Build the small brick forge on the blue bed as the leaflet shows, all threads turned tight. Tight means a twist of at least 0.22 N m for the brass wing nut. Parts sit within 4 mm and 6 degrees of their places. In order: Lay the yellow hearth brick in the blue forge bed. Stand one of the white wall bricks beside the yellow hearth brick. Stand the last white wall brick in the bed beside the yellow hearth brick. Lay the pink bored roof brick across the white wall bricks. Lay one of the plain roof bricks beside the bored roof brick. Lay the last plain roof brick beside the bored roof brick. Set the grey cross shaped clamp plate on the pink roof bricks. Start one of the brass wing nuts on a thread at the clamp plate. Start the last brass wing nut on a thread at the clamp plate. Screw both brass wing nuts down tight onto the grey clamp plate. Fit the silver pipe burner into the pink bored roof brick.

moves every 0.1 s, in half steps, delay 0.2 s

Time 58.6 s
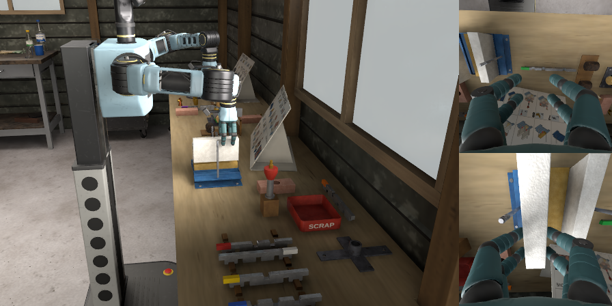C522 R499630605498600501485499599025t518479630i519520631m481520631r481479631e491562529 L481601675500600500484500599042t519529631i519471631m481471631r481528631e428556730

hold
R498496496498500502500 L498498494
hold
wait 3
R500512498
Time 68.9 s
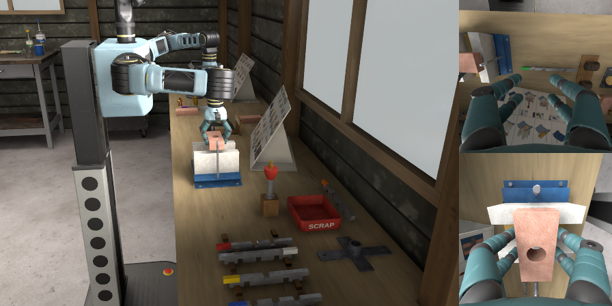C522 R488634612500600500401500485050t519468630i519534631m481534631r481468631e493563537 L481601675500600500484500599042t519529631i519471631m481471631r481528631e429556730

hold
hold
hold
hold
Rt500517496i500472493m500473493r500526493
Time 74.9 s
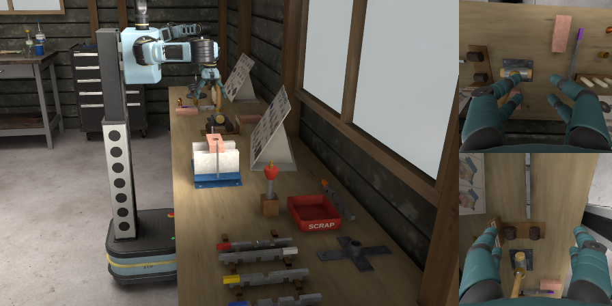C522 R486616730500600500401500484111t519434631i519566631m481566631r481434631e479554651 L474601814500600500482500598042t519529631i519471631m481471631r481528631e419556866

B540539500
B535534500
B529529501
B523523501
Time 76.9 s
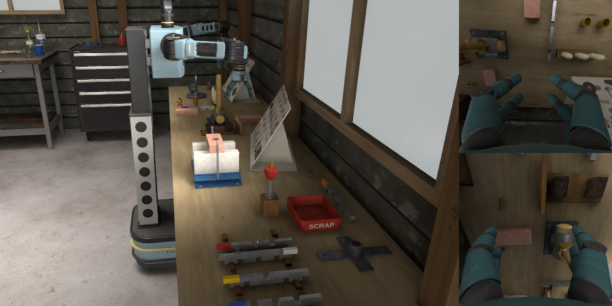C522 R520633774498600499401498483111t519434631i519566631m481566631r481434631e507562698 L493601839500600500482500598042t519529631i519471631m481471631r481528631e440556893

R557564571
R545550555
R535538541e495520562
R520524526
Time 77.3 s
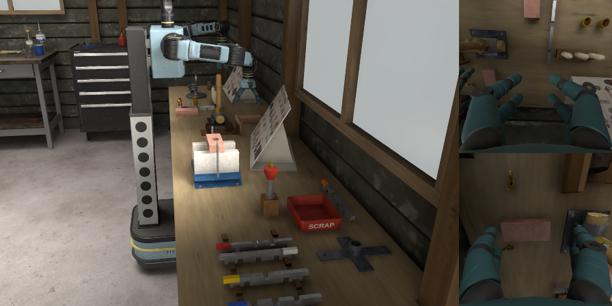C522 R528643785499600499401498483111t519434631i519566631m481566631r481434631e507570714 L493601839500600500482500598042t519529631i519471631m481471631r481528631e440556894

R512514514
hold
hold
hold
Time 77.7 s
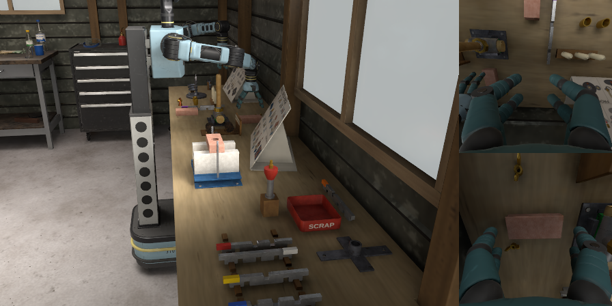C522 R531646789499600500401499483111t519434631i519566631m481566631r481434631e506571719 L492601839500600500482500598042t519529631i519471631m481471631r481528631e440556893

hold
R498498498
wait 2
Rt500499499i500502499m500501499r500498499
Rt500491496i500509496m500509496r500491496
Rt500481489i500519489m500519489r500480489
Rt500476484i500525484m500525484r500475484
Rt500480485i500521485m500521485r500479485
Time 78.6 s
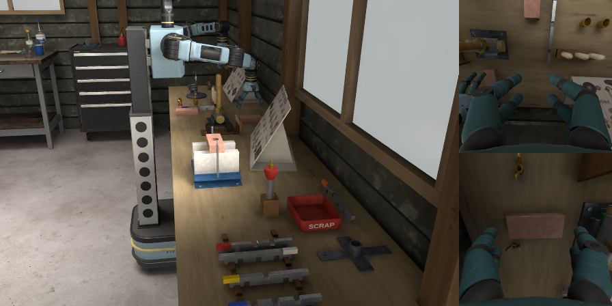C522 R531646789500600500401500483111t519429629i519570629m481570630r481430629e506571719 L492601839500600500482500598042t519529631i519471631m481471631r481528631e439556894

hold
hold
Rm500503497
hold
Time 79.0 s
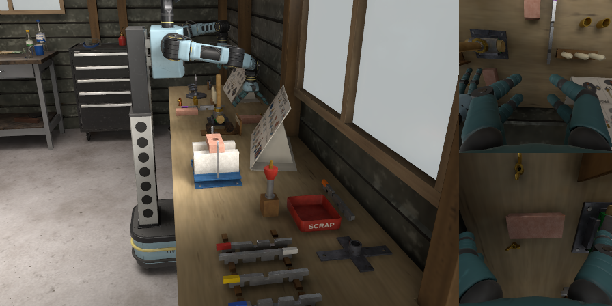C522 R531646789500600500401500483111t519407614i519593615m481593615r481408614e506571719 L492601839500600500482500598042t519529631i519471631m481471631r481528631e439556894

R498510498t500506504i500495504m500489507r500506504
R498532496500498498500i500495504
R496556496t500506504i500495504m500494504
R498574496t500505503i500495503m500496502r500505503
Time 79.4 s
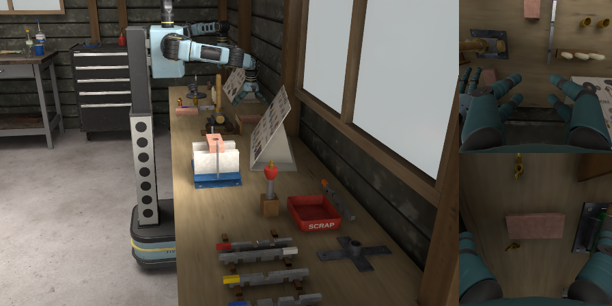C522 R531649789500600500401500483111t519413618i519590616m481586619r481412618e506572719 L492601839500600500482500598042t519529631i519471631m481471631r481528631e439556894

R496576498i500496502m500498501r500504502
R498568498i500496502
R498550498t500502501i500498501m500497502r500503502
R498530498t500501500i500497501m500500501r500501500
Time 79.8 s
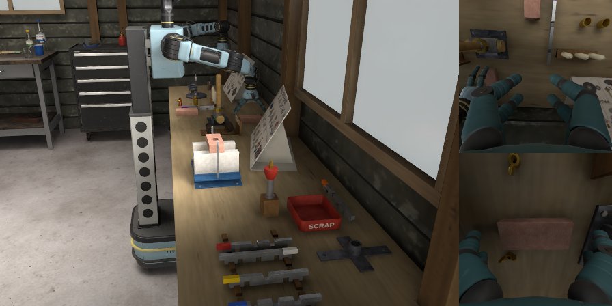C522 R531660788500600500402500482111t519416620i519586619m481583620r481417620e504578722 L493601839500600500482500598042t519529631i519471631m481471631r481528631e440556894

Ri500498501m500501500
Rm500501500r500499500
hold
hold
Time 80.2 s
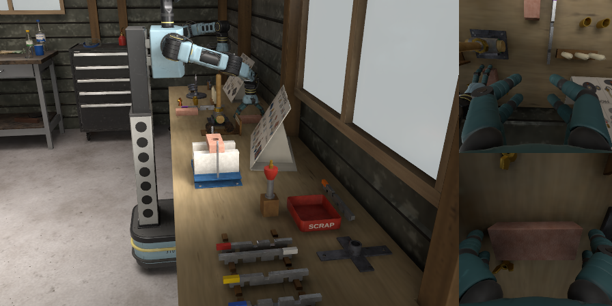C522 R531664789500600500402500482111t519418621i519583620m481583621r481417621e504580723 L492601839500600500482500598042t519529631i519471631m481471631r481528631e440556894

Rt500506504i500494504m500497501r500505503
Rr500504502
Rt500505504
Rt500504503i500495504m500496502r500505503
Rt500504503i500495504m500495504r500505504
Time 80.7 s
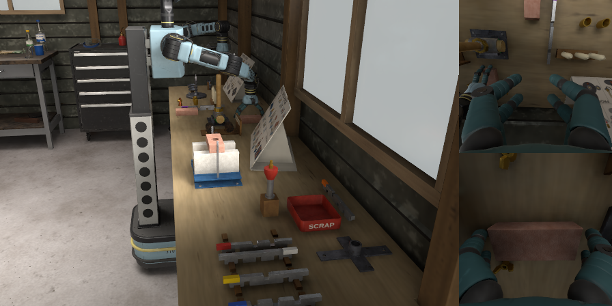C522 R531664789500600500402500482111t519424625i519578624m481581622r481420623e504580723 L492601839500600500482500598042t519529631i519471631m481471631r481528631e440556894

Rt500505503i500495503
Rt500501500i500493504m500496503r500505503
R498500498t500499500i500498501m500494504r500506504
Rm500493504r500507504
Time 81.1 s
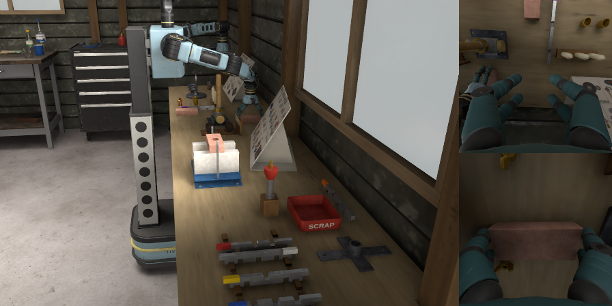C522 R531664789501600500402501482111t519426627i519574627m481576625r481425626e504580723 L493601839500600500482500598042t519529631i519471631m481471631r481528631e440556894

Rr500501501
Rt500508503i500488505m500489504r500512505
Rt500522507i500466509m500468508r500534509
Rt500535508i500445507m500447507r500555507
Rt500538507i500439504m500441504r500561504
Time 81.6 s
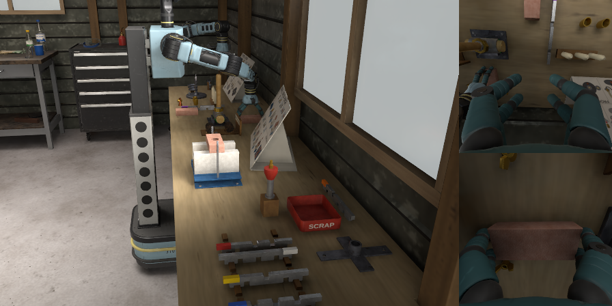C522 R531664789501600500402501482111t519427627i519572628m481572628r481427627e504580723 L492601839500600500482500598042t519529631i519471631m481471631r481528631e440556893

R498494498m500441504 L496504506500492500500t500512500i500488500m500488500r500513500
R498478496m500440504 L494512522500480500500t500524500i500476500m500476500r500525500
R498450496e510472488 L489526548500460500500t500534500i500465500m500465500r500535500
R498416494500502500500i500440504m500441504e516452482 L483538574500438500500t500524501i500471500m500471500r500529500
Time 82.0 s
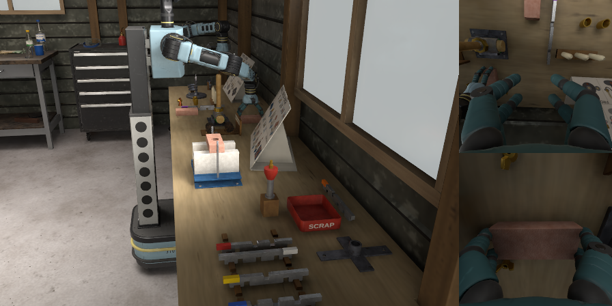C522 R531662788500600500402500482111t519429628i519572628m481572628r481429628e504580722 L492602841500600500476500597070t519544631i519458632m481458632r481542632e438556894

R496386484500510500500 L479550596502420500500t500516499r500518499
R491366466500524500500 L478556610502408500500m500492499
R489366436500544500500 L476562616502404500500
R485380404500566502500e504438392 L476564620502400500500t500501500
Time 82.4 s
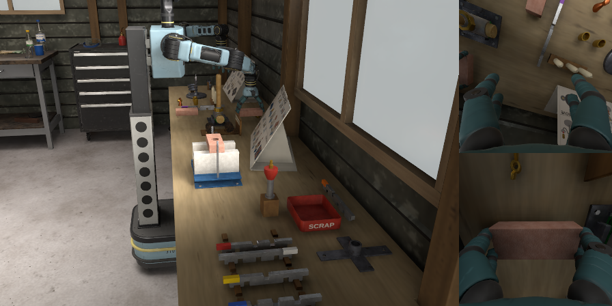C522 R531645786501600500401501490111t519429628i519572628m481572628r481429628e507571717 L489611857500600499437500578112t519565631i519434631m481434632r481565631e426559896

R482404378500584502500e494444378 L476564620502400500500
R478430364500594502500 L476564620502400500500
R476450358498600502500 L476560614502406500500
R476462356498602502500 L478554604502414500500
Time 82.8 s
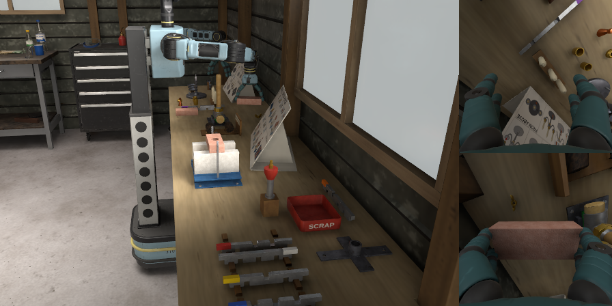C522 R529631770501600500404501528111t519430628i519572628m481572628r481429628e506562697 L486620874500600499408500539112t519566631i519434631m481434631r481565631e413560896

R478466356498602502500 L481544588502428500500
R478468354500602502500 L487536570504442500500
R478470362500598502500e428488389 L491524548502460500500
R478474374500588502500e429488405 L494514528502476498500e498500500
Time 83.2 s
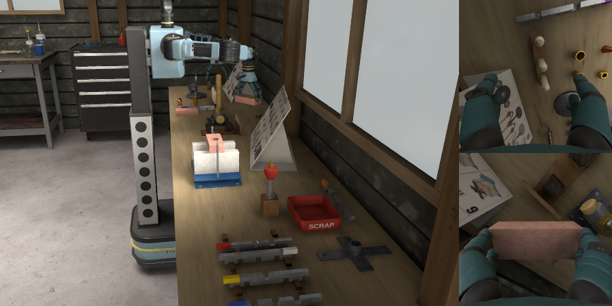C522 R525624744501600500439500579111t519430628i519572628m481572628r481429628e498559676 L483629891499600499400499493112t519566631i519434631m481434631r481566631e408560895

R482476396498574502500t500535507m500440504r500558504 L496506512502488498500e498502500
R485482418498558502500 L498502504
R489486442498542502500
R493492464498526500500
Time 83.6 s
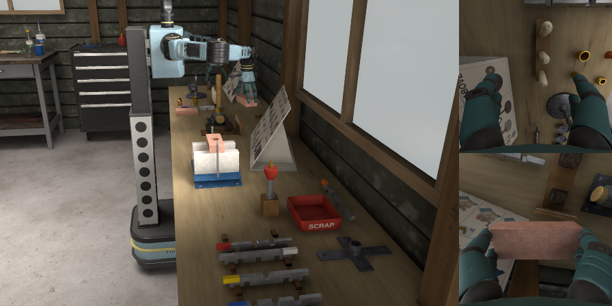C522 R522621728500600500476500597111t519429628i519572628m481572628r481429628e487558662 L483630894500600500401500485112t519566631i519434631m481434631r481566631e407560895

R496496480500514500500
hold
R498498496
hold
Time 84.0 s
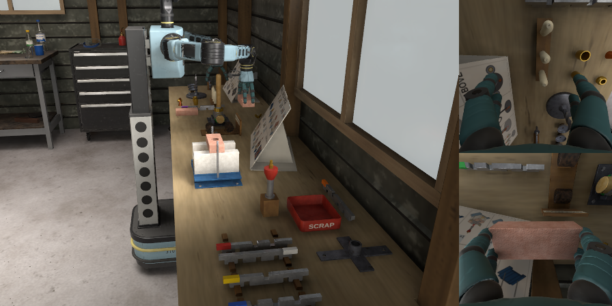C522 R522620725500600500484500599111t519429628i519572628m481572628r481429628e484558659 L483630894500600500401500485112t519566631i519434631m481434631r481566631e407560895

hold
B498498500
B493494500
B484487499
B476479499
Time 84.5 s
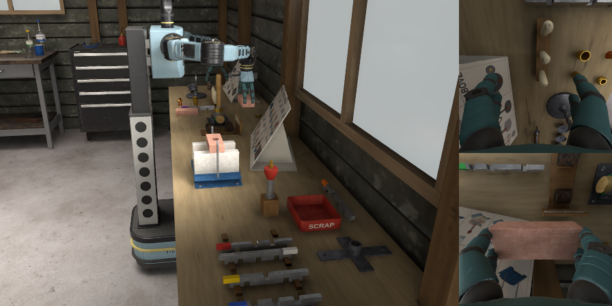C522 R522620724500600499484500599111t519429628i519572628m481572628r481429628e483558658 L482631893500600500401500485112t519566631i519434631m481434631r481566631e406560894

B468472499
B461467499
B455462498
Ri500439504m500439504r500557504 B451458498
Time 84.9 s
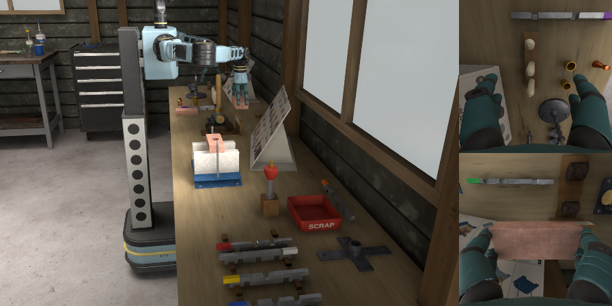C522 R508620708500600500485500599111t519429628i519572628m481572628r481429628e471558645 L470630878500600500401500485112t519566631i519434631m481434631r481566631e396560881

B449456498
B447455498
B447454498
B448455498
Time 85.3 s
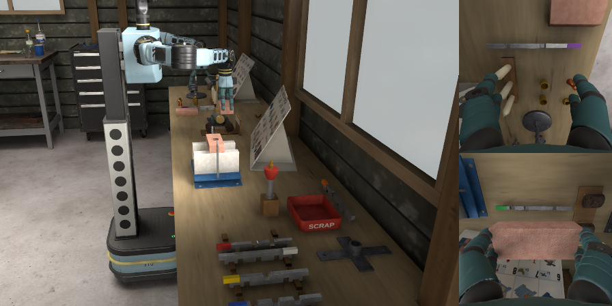C522 R490620687500600500485500599111t519429628i519572628m481572628r481429628e453558624 L452630856500600500401500486112t519566631i519434631m481434631r481566631e379560861

B450457498
B454461498
B459465499
B466471499
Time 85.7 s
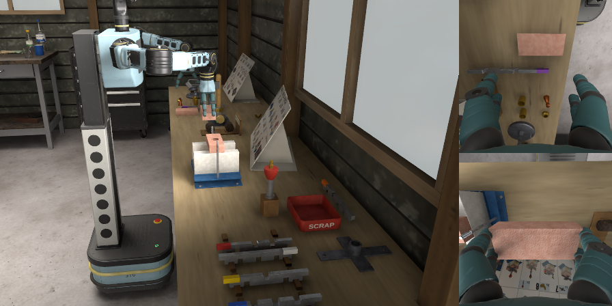C522 R474620668500600500486500599111t519429628i519572628m481572628r481429628e435558603 L437630837500600500401500486112t519566631i519434631m481434631r481566631e362560840

B473477499
B481483499
Rt500534507m500438503 B489490499
hold
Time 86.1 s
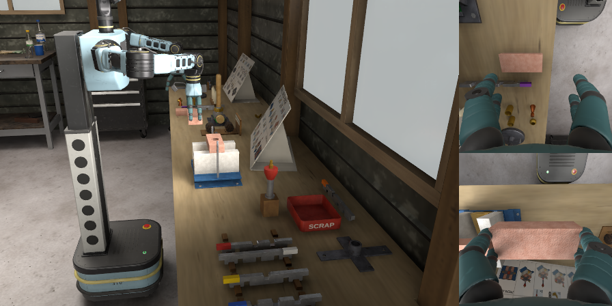C522 R462620655500600500486500599111t519429628i519572628m481572628r481429628e424558591 L426630825500600501401500487112t519566631i519434631m481434631r481566631e352560828

L500502504
hold
hold
hold
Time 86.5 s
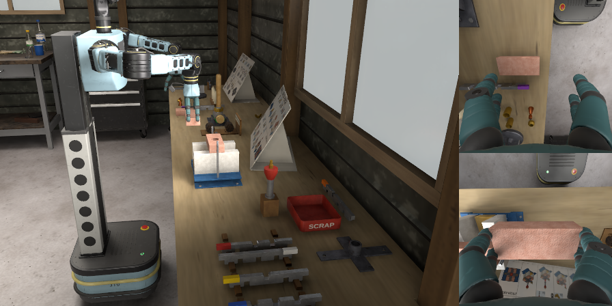C522 R463620655500600500486500599111t519429628i519572628m481572628r481429628e423558590 L427631825500600500401500487112t519566631i519434631m481434631r481566631e351560827

hold
hold
hold
hold
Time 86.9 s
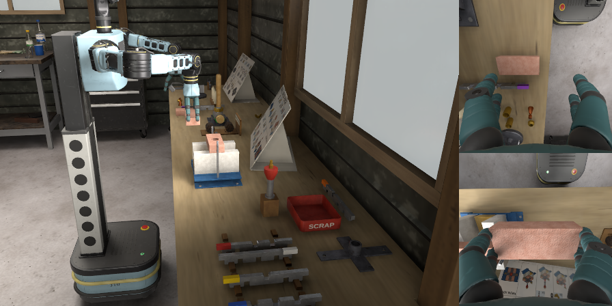C522 R462620655500600500486500599111t519429628i519572628m481572628r481429628e423558590 L426630825500600500401500487112t519566631i519434631m481434631r481566631e351560827

hold
hold
L510518500
L526542502
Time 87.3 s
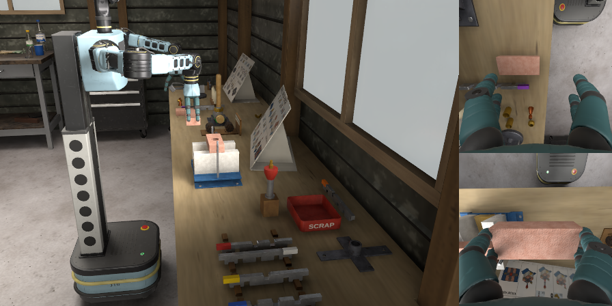C522 R462620655500600500486500599111t519429628i519572628m481572628r481429628e423558590 L426630825500600500401500487112t519566631i519434631m481434631r481566631e351560827

L544572505500498500500
L556588505
L554590505
L546578503
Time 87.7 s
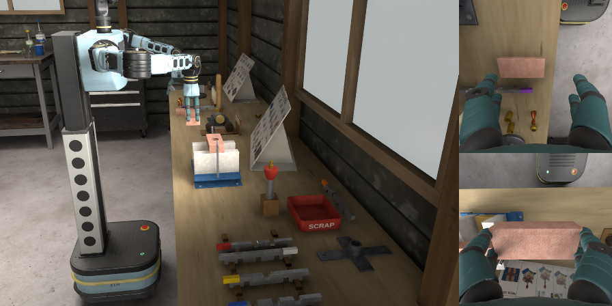C522 R463620655500600500486500599111t519429628i519572628m481572628r481429628e423558590 L432640826500600500401500486112t519566631i519434631m481434631r481566631e359562828

L532554504
L520534502
Rm500437502r500556504 L510516500
hold
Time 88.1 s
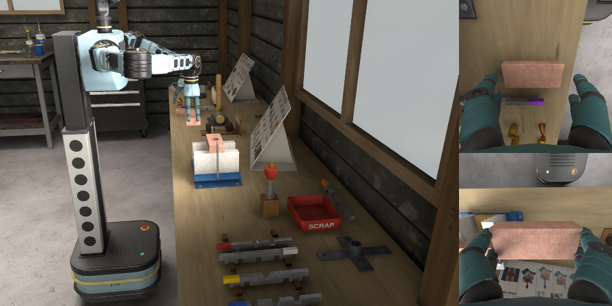C522 R463620655500600500486500599111t519429628i519572628m481572628r481429628e423558590 L439651827500600500401500486112t519566631i519434631m481434631r481566631e368565828

hold
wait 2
Lt500502499i500499499m500498499r500502499
Lt500509496i500491496m500491496r500510496
Lt500519489i500481489m500481489r500520489
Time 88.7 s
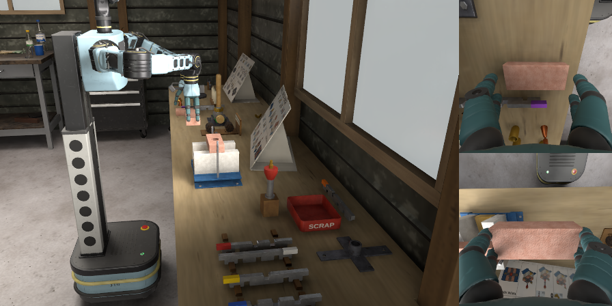C522 R463620655500600500486500599111t519429628i519572628m481571628r481429628e423558590 L440651827500600500401500486112t519566631i519434631m481434631r481566631e369565828

Lt500524484i500475484m500475484r500525484
Lt500520485i500479484m500479484r500521484
Lr500513489
Lm500494494
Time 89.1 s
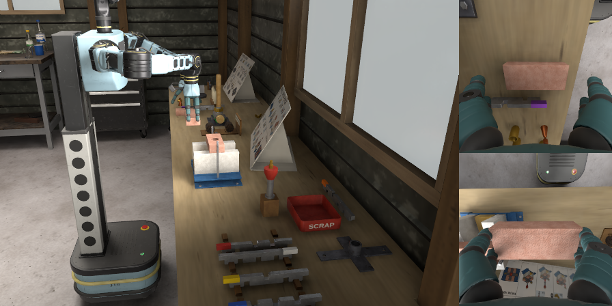C522 R463620655500600500486500599111t519429628i519572628m481571628r481429628e423558590 L440651827500600500401500486112t519589617i519410616m481410617r481590616e369565828

Lt500505496i500496497
hold
hold
L498516498t500494504i500506504m500506504r500494504
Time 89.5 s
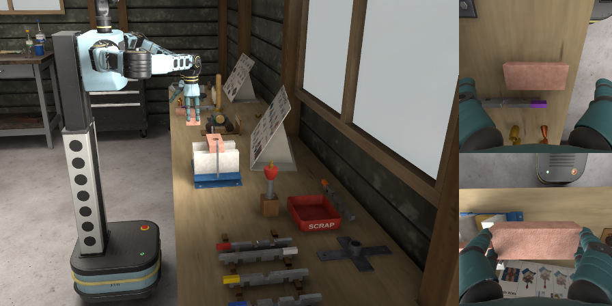C522 R463620655500600500486500599111t519429628i519572628m481571628r481429628e423558590 L440651827500600500401500486112t519593614i519406614m481408615r481592615e369565828

Ri500439503m500436502 L496534498500498500500t500494505i500511508
L496550500t500494504
L498556500t500494503i500504502m500505503r500495503
L498550500500500500500i500503501
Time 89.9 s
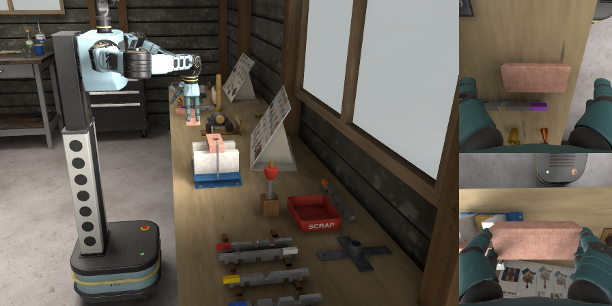C522 R462620655500600500486500599111t519429628i519571628m481571628r481429628e423558590 L439656827500600500401500485112t519588618i519414619m481413618r481587618e371566828

L498540498t500497502i500504502m500506504r500494504
L498526498t500490505i500518509m500518509r500482509
Lt500501500i500501500m500501500r500499500
Lm500497498r500503498
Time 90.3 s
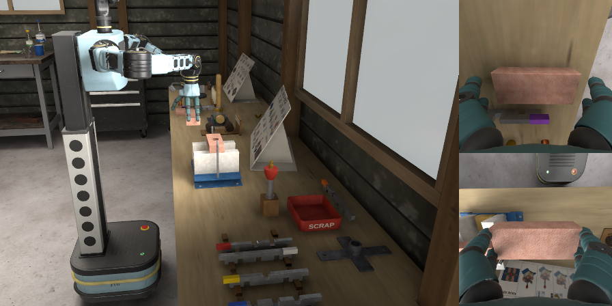C522 R463620655500600500486500599111t519429628i519571628m481571628r481429628e423558590 L439663827500600500401500485112t519579623i519423624m481423624r481577624e374569827

L498500498t500505497
hold
hold
Li500498499
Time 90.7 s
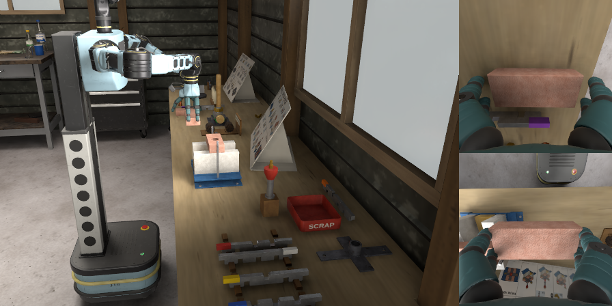C522 R463620655500600500486500599111t519429628i519571628m481571628r481429628e423558590 L439664827500600500401500485112t519583620i519419621m481417621r481583621e374569827

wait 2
Lt500494504i500506504m500505503r500495503
Li500506504
hold
Lt500495504i500505504m500506504r500494504
Lt500495503i500504503
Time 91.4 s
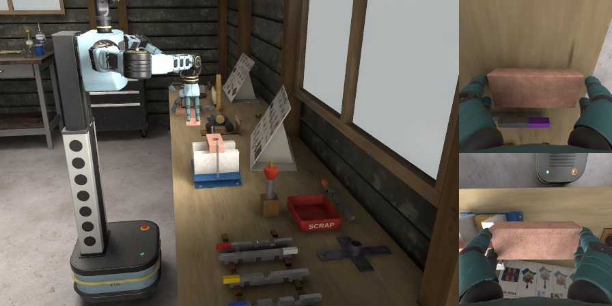C522 R463620655500600500486500599111t519429628i519571628m481571628r481429628e423558590 L439664827500600500401500485112t519578624i519422624m481421623r481579623e374569827

Lt500495503i500505503m500505503r500495503
Lt500494503i500506503m500505503r500495503
Lt500499500i500501500m500499500
Rt500533507i500440504m500435502 Lt500495502i500509504m500508503r500492503
Lt500481506i500531509m500530509r500472508
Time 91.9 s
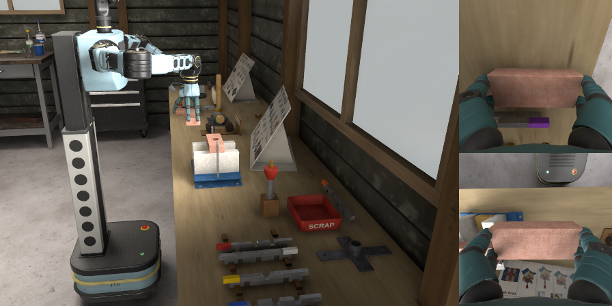C522 R462620655500600500486500599111t519429627i519571628m481571628r481429628e423558590 L439664827500600500401500485112t519573627i519426626m481426626r481573627e374569827

Lt500467508i500552508m500551508r500451507
Lt500462507i500559505m500557505r500444505
R502496488 L498492500m500556505
R505490466 L498474500
R513482432 L498444500500502500500
R520476396 L496410498500504500500
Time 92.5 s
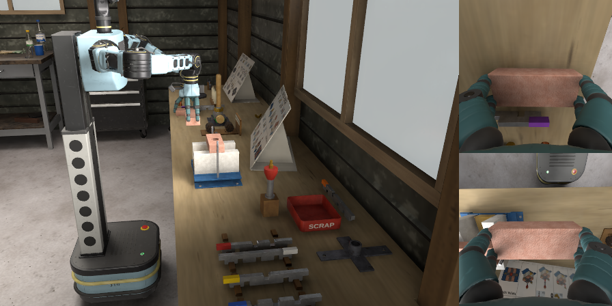C522 R463620653500600500486500599111t519429627i519571628m481571628r481429628e422558589 L439663827500600500401500485112t519571627i519428627m481428627r481571628e373568827

R524472366 L484382492500520500500
R530470346 L470366488500546500500
R530482346498500500500 L456370485500574500500
R528502358 L444390483500592500500
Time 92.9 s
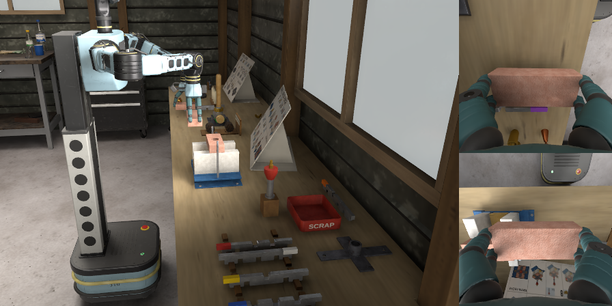C522 R467616638500600500486500599111t519429627i519571628m481571628r481429628e411558582 L438649826500600500400500491112t519571627i519428627m481428627r481571628e366564828

R522524388 L440410483500602502500
R515542424e484504494 L438420481500606502500e430490493
R509544458 L436424481500608502500
R504532480498500498500 L436426481500608502500
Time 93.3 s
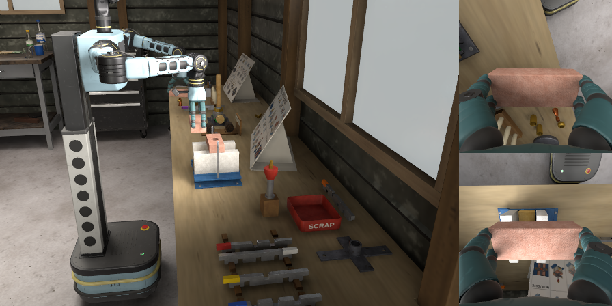C522 R471617616499600500486500599111t519429627i519571628m481571628r481429628e404560579 L430632824500600500408500540112t519571627i519428627m481428627r481571628e353560828

R500518492 L436430481498602502500
L442434483500596502500
L448442485498584500500
L458452489500568500500
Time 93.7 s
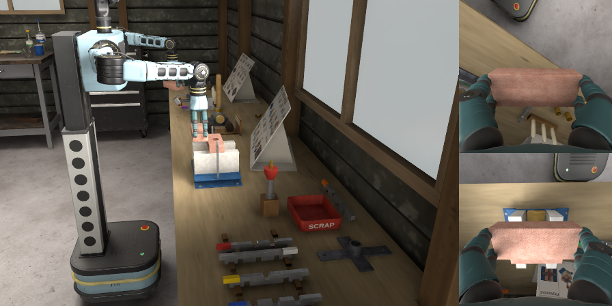C522 R472623612500600499486501599111t519429627i519571628m481571628r481429628e404560579 L419619820500600500451500587112t519571627i519428627m481428627r481571628e342559825

L470466490500550500500
L480478494500532502500
L488488496500518502500e494508500
hold
